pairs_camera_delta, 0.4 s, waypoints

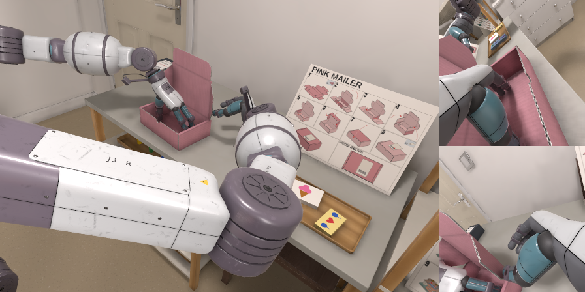R 6 -126 1027, -79 5 61, 53 -44 73, 37, tips 21 31 152, 30 89 154, 6 89 155. L -174 -86 1121, 1 72 69, -82 -39 42, 119, tips 21 12 151, 30 -130 153, 6 -127 154. Base. Camera 641, 9 -79 -60

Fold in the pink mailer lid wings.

R: position x=-40 y=-9 z=+6 rotation rx=+0.1 ry=+0.0 rz=+0.2 grip=+7 thumb thumb_x=+1 thumb_y=-7 thumb_z=+1 index index_x=+0 index_y=-1 index_z=+0 middle middle_x=+0 middle_y=+1 middle_z=+0 | L: position x=-1 y=+8 z=+6 rotation rx=-0.1 ry=-0.8 rz=+0.9 grip=-15 thumb thumb_x=+3 thumb_y=-7 thumb_z=+2 index index_x=+0 index_y=+4 index_z=+1 middle middle_x=-1 middle_y=-2 middle_z=+1 | base forward=+0 left=+0 turn_left=-0.1
